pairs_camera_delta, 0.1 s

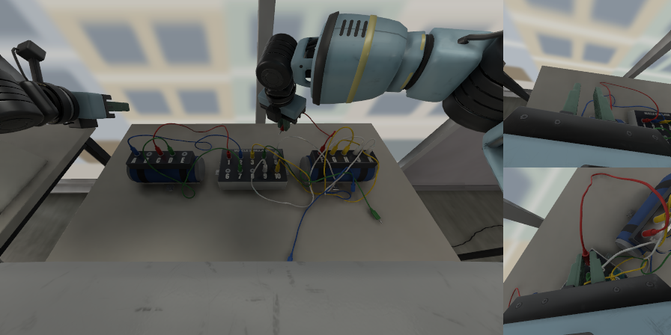R 98 -130 510, 23 33 92, 76 53 -38, 12. L -345 -157 432, 8 -31 95, 100 7 -6, 25. Base. Head 0 54. Camera 1304, 0 -59 -81

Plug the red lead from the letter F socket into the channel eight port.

R: position x=-20 y=+16 z=-18 rotation rx=+9.0 ry=-2.1 rz=-13.9 grip=-11 | L: position x=+0 y=+0 z=+0
